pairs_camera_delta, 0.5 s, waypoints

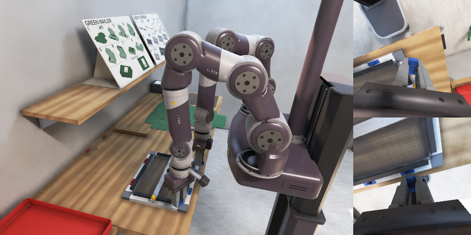R 97 188 1017, -4 90 44, 35 -40 85, 20. L 6 282 800, -4 90 44, -72 28 -63, 20. Base. Camera 681, 4 -90 -44

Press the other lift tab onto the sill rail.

R: position x=-1 y=+26 z=+2 rotation rx=-0.1 ry=-4.7 rz=-2.0 grip=-20 | L: rotation rx=+0.1 ry=+0.1 rz=+0.0 grip=-20 | base forward=+0 left=-1 turn_left=+0.0
